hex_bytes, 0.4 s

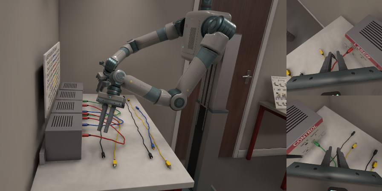R -279 481 1600, -35 87 36, 71 0 70, 21. L -138 466 930, -16 87 -47, -95 -1 31, 21. Base. Camera 598, 3 29 96, 99 -11 0

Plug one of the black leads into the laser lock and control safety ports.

AF4AC9A706BD7F9A24D6181B7BD81A9367FE5DFD61800800800
